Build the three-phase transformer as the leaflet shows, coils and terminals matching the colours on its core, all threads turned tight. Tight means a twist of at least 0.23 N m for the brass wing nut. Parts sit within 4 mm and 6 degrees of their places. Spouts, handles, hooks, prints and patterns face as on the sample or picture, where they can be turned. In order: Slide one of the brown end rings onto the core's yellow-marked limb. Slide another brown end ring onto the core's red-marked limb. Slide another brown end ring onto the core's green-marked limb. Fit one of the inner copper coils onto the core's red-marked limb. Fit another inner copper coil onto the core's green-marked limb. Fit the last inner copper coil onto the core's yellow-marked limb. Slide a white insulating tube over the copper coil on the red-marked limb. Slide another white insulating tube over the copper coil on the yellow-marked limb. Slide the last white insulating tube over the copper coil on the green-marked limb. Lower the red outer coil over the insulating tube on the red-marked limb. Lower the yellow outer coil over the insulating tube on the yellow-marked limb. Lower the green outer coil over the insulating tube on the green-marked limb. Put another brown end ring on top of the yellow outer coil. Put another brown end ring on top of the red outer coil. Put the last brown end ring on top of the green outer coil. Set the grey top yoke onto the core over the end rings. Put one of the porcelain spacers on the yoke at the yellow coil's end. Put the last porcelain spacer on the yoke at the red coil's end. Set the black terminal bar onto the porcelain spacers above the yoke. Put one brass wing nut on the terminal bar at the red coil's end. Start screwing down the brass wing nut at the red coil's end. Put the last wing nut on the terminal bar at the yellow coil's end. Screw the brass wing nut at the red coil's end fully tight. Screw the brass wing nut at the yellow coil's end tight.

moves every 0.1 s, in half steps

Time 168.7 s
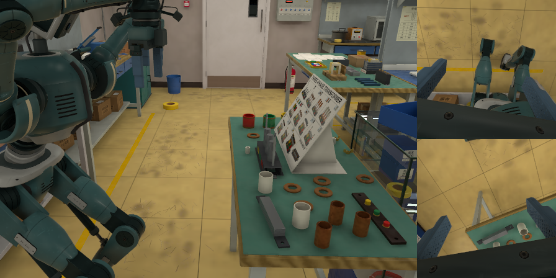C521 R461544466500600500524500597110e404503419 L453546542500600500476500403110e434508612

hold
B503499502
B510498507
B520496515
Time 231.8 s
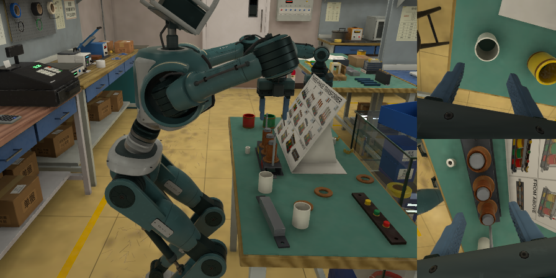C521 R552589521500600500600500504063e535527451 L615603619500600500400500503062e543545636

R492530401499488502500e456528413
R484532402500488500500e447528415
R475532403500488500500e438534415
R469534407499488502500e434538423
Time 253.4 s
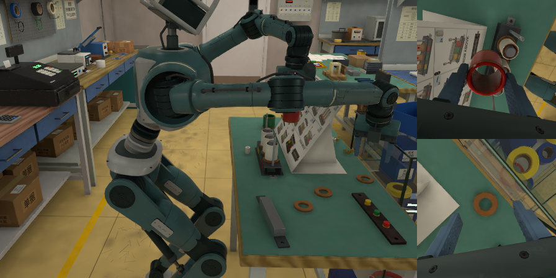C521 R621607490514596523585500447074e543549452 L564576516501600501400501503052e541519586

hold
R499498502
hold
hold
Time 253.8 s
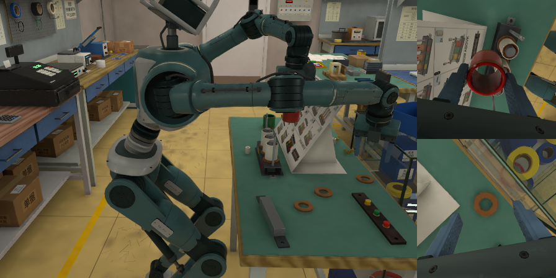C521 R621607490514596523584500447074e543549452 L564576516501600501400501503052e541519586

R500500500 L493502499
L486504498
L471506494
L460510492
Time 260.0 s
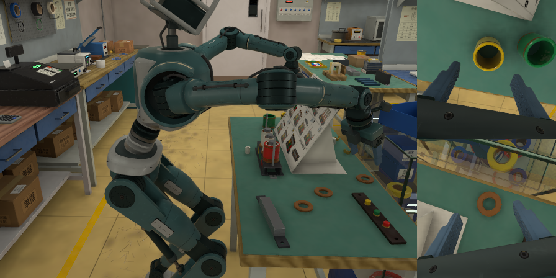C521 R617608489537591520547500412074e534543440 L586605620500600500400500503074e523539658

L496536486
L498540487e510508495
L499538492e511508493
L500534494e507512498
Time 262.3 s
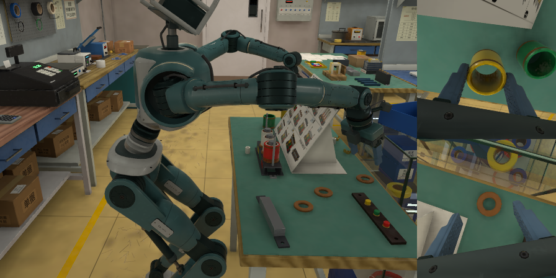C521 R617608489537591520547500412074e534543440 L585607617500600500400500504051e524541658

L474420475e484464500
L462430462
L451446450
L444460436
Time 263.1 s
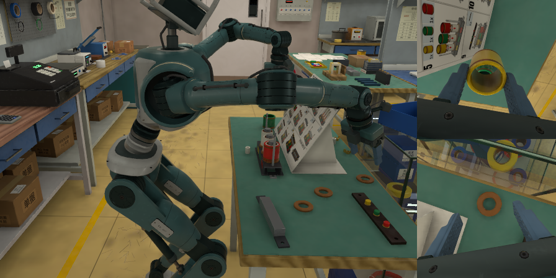C521 R617608489537591520547500412074e534544440 L566587591500600501400500503051e524529652

L485476395e543464431
L493476391e543466421
L499476391e542472414
L500476392e536476412
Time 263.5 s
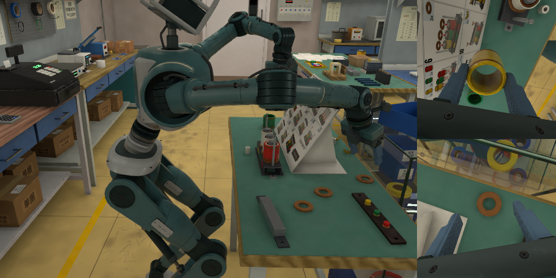C521 R617608489537591520547500411074e534543440 L564582568500600501400500503051e534521635

L500476395e528478411
L500480411498500499500e521484423
L500484429e514490441
L502488454e508494460
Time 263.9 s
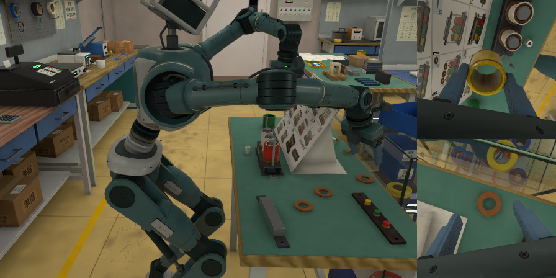C521 R617607489537591520547500411074e534543440 L564577548500600501400500503051e539518617

R500500500 L501492474e504496477
L499496489
hold
hold
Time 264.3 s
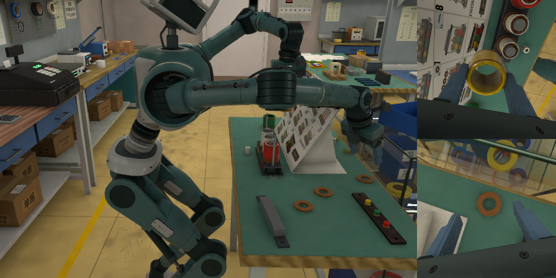C521 R617608489537591520547500412074e534543440 L564576545500600501400500503051e540517614

hold
L493500499
L484502497
L473506495
L460512495
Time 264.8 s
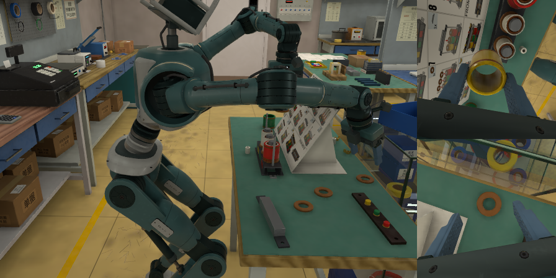C521 R617608489537591520547500412074e534543440 L561578544500600501400500503051e540517614

L452520491
L455530491502500501500e498496493
L467542493e502502491
L479550497e508510494
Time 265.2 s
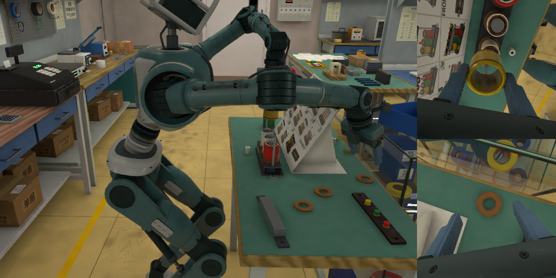C521 R617608489537591520547500412074e534544440 L552585542500600502400500503051e540517613

L490550499e512516495
L496546499e512516495
L498534499e508512497
L500528500e507510495
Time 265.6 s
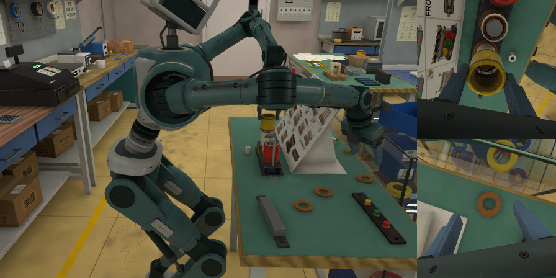C521 R617608489537591520547500412074e534543440 L551595542500600502400500503051e542520612

L502532501e507512495
L500540500
L500544500
L500540500
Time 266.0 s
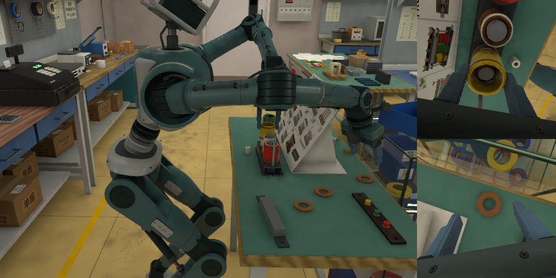C521 R617608489537591520547500412074e534544440 L551603542500600502400500503051e544524611

L500530500
L500518500
hold
L498500499
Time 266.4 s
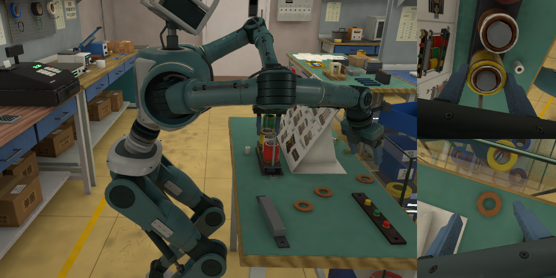C521 R617607489537591520547500412074e534543440 L551608542500600502400500503051e546526610

hold
L500498500
L500500500500500500517
hold
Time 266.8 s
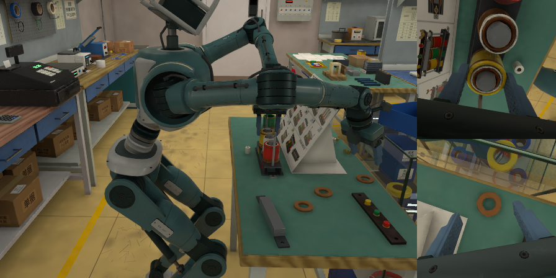C521 R617607489537591520547500412074e534543440 L551608542500600502400500503052e546526610

hold
hold
L499498502
L499490502
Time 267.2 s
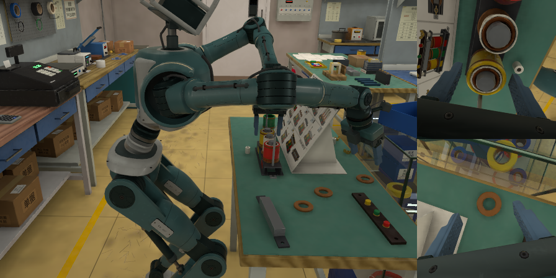C521 R617608489537591520547500412074e534544440 L551608542500600502400500503068e546526610

L500476500
L502454501e486476507
L502436504e481468513
L502428513e479470524
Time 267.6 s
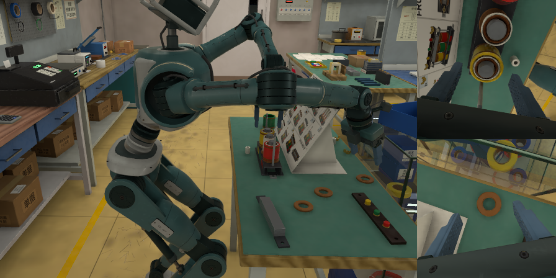C521 R617607489537591520547500412074e534543440 L551599543500600502400500503068e543522612

L506432524500500500506e479476534
L510448540e478484544
L513468556e479494556
L516490574e480506570
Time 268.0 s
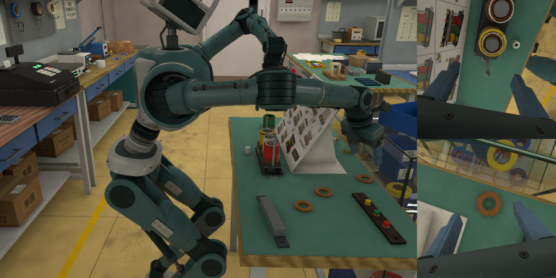C521 R617608489537591520547500412074e534544440 L553587551500600501400500503074e538518621

L518508587e478516578
L520522596e474526583
L522528600500500500500e468532583
L521528602e462534581
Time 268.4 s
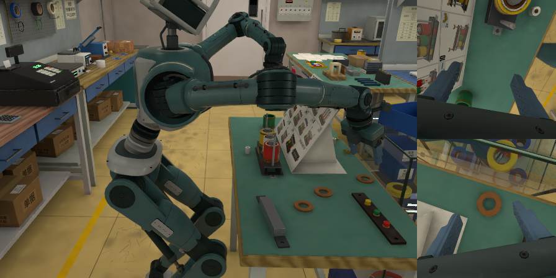C521 R617608489537591520547500412074e534543440 L557591571500600501400500503074e532523640

L521528602e459536576
L521528602e456538570
L521530602e454536563
L521528599
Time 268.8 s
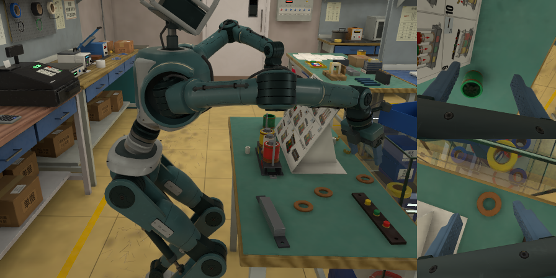C521 R617607489537591520547500412074e534543440 L561597593499600500400499504074e522532655

L520526593
L516522580
L514516564
L509512542
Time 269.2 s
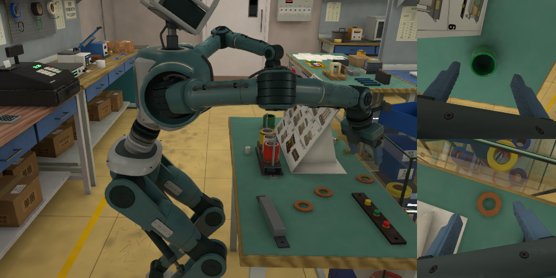C521 R617607489537591520547500412074e534543440 L564602611499600500400499504074e514539664

L505508525
hold
L500500503
hold
hold
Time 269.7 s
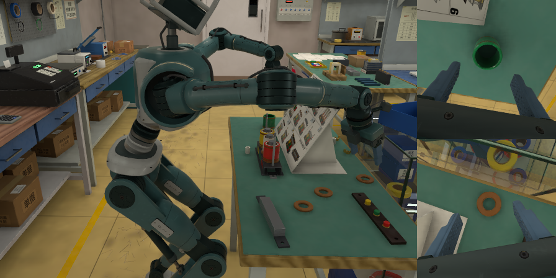C521 R617607489537591520547500412074e534543440 L565603614499600500400499504074e512541666

L500506497
L500514494
L499528492e510502495
L501536490e511498493
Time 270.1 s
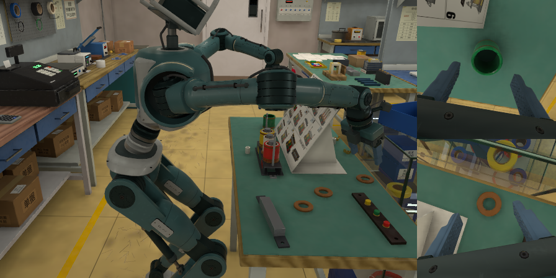C521 R617607489537591520547500412074e534543440 L565608613500600500400499504074e513541665

L499540492
L500538494
L500534497
L500528497e506520502
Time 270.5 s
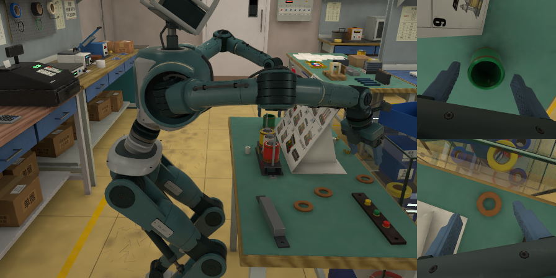C521 R617607489537591520547500412074e534543440 L565616612499600500400499504074e516542664

L500518500e502520504
L500512500e500512503
hold
L500500500
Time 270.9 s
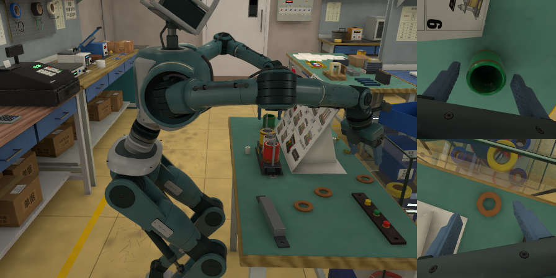C521 R617608489537591520547500412074e534543440 L565618612500600500400500503074e516545665

L500500500500500500473
hold
hold
hold
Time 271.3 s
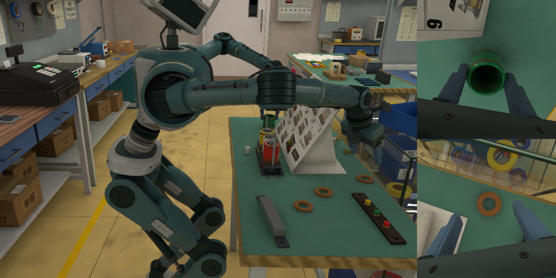C521 R617607489537591520547500412074e534543440 L565618612500600500400500503052e516545665

hold
hold
L500500500500500500495
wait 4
L500488500
L500472500
L500446497
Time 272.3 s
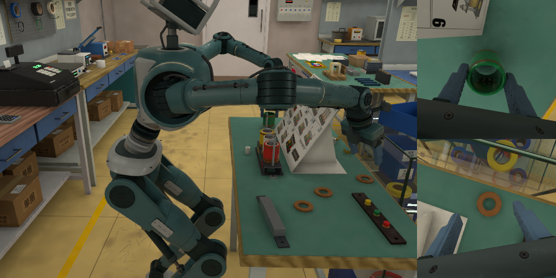C521 R617608489537591520547500412074e534543440 L565614612499600500400499504052e516545665

L501426493
L500418479
L500420463
L500432445e525458471
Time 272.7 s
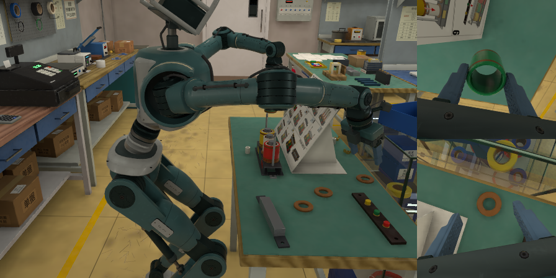C521 R617607489537591520547500412074e534543440 L565597606500600500400500503052e516539663

L500444429e535456459
L500458411e544458448
L498470398e550462438
L497474392e551464431
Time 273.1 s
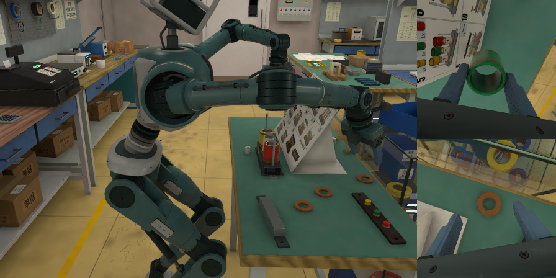C521 R617608489537591520547500411074e534543440 L565588586500600501400500503052e526530651

L496476391e548464422
L497476390e545468417
L497476390e540474413
L499476391e535478409
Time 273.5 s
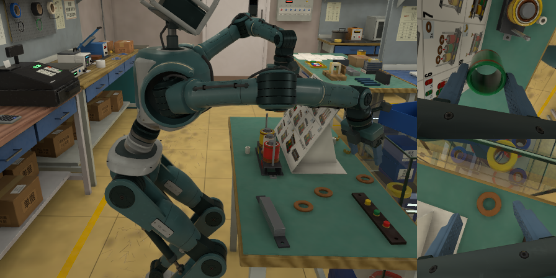C521 R617608489537591520547500411074e534543440 L564583562500600501400500503052e536523633

L499476391e530480407
L497476392e522482406
L496478397497500500500e515488408
L499482415e508492423
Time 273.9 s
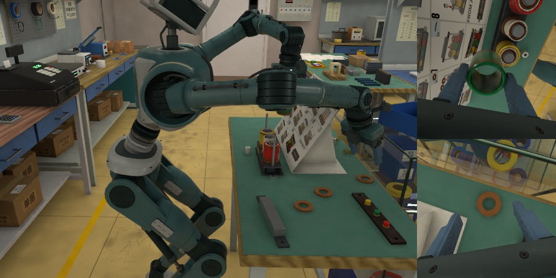C521 R617608489537591520547500411074e534543440 L564579539500600501400500503052e542520611

L499484431
L499488455
L499492473
hold
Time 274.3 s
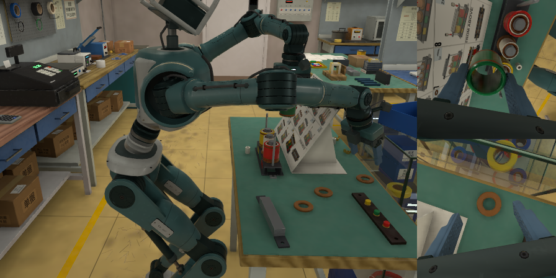C521 R617607489537591520547500412074e534543440 L564576530500600501400500503052e543519601

L500498497
hold
hold
R500508500 L493500499
R502516501 L486502498
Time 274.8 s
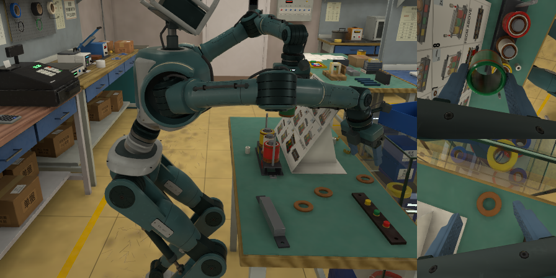C521 R617609489537591520547500412074e534544440 L563577530500600501400500503052e543519601

R504532501 L471506497501500498500
R507546504 L458512493
R507556504 L452520491e495492496
R509556505498500499500 L454530492502500501500e498496493
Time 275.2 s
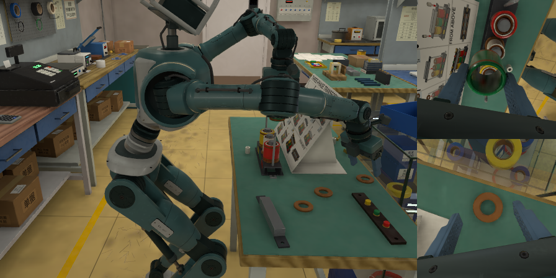C521 R619619490537591519547500412074e537548442 L554581528501600501400501503052e542518600

R510546506 L465542494e504506493
R512534505 L480550496e509514492
R507522504 L491550498e511516493
R503512503500500500473 L497546500e510516495
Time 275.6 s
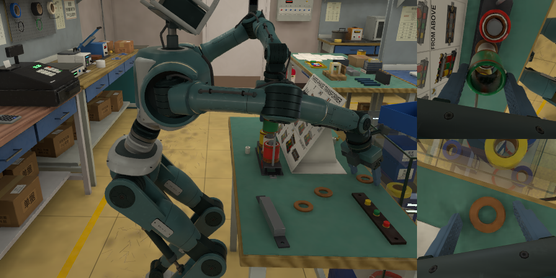C521 R621626491537591519547499412074e539552444 L551592528500600502400500503052e543520599

L499536502e507514495
L500528500e505510497
L500530500e507512495
L500540500e508516494
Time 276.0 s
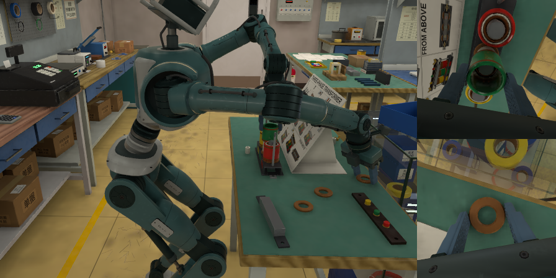C521 R621626491537591519547499412051e539552445 L551600528500600502400500503052e545523598

L500544500
L500540500
R500502500500500500495 L500530500
L500518500
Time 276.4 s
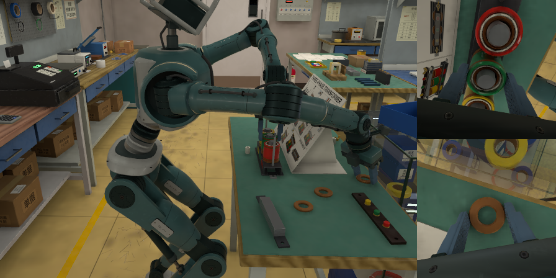C521 R621626491537591519547499412051e539553445 L551608528500600502400500503052e547527596

hold
hold
hold
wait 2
R498490499 L500500500500500500516
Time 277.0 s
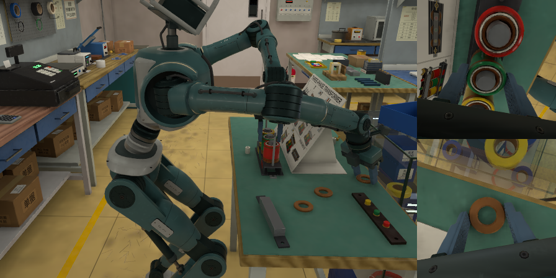C521 R621626491537591519547499412051e539553445 L551608528500600502400500503052e547528596

R491474498500498500500 L500498500
R475452495500492500500 L500488500
R458440491500484500500 L500476500
R441438486502474501500 L500456500
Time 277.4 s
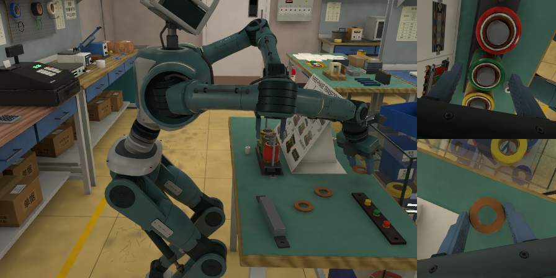C521 R614615490535591522554499416051e535548439 L551605528500600502400500503068e547527597

R424442485500468503500e446472443 L500436503e484468513
R411448487499464502500e440476444 L500424513e481462523
R406454493500464500500e439486448 L498424527500500500487e481466534
R405458503502466501500 L499436544e481472550
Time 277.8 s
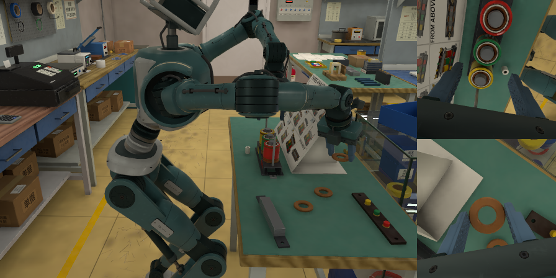C521 R595604487528591530574499433051e522543427 L550588532501600501400500503062e543520602

R405460513500468503500 L497450558e481478560
R404464526499470502500 L498466577e479488577
R408468540500472500500 L496480591e477496591
R413472552502472501500 L495490601e472504597
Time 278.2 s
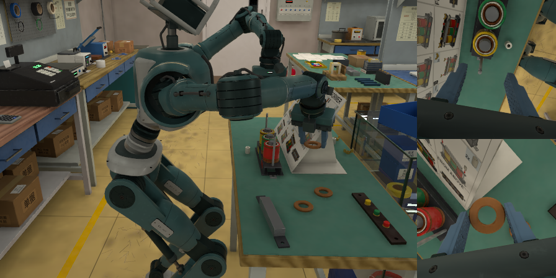C521 R574597494521591536587499451051e512542420 L549582549500600501400500503055e538517619

R420472563502472501500 L496494607e465510602
R425476573502472501500 L496496607500500500500e458518601
R428478578502472501500 L496496607e451524597
R431478578503474500500 L497498605e448528592
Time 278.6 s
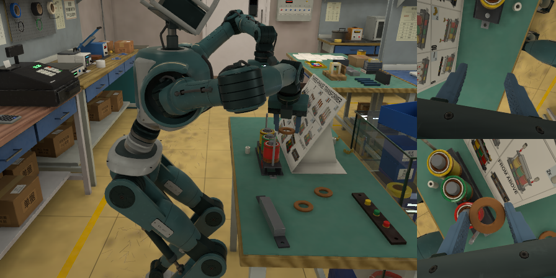C521 R558592510513591540595500470051e513538422 L548581573500600500400500503055e529521641

R432480579503474500500 L496496600e445532582
R434480575502474501500 L497496584e450528565
R434480568500476500500 L495498567
R443482554500480500500 L496498544
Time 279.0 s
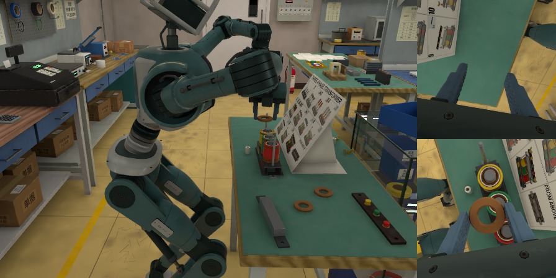C521 R543587525506591542599499488051e520532429 L546581589500600500400500503055e518527657

R453486539499484502500 L499500526
R469490527499488502500 L501500511
R481494516
R492496506500498500500
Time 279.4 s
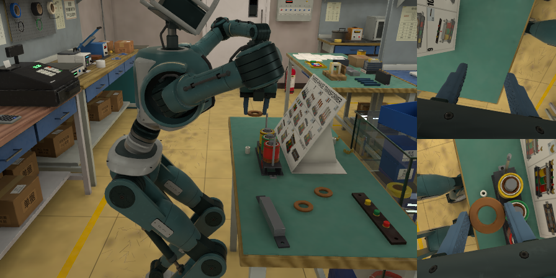C521 R537585531502591541600500495051e523529434 L546581592500600500400500504055e515529659

hold
hold
hold
R506502502
R513504509
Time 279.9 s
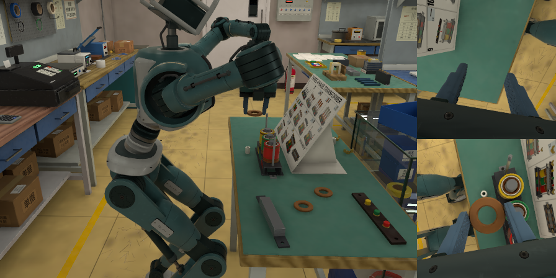C521 R538585531502591541600500495051e524529435 L546581592500600500400500503055e516529659

R524508518
R533512526
R541516532
R545520533
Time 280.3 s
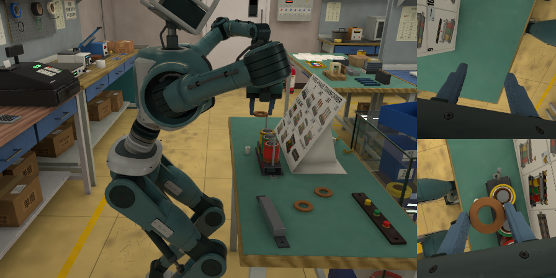C521 R545588536502591541600500495051e529530440 L546581592500600500400500503055e516529659

R539530528501500498500e527508531
R527538521e522510524
R517544511e517516514
R506548505e513518509
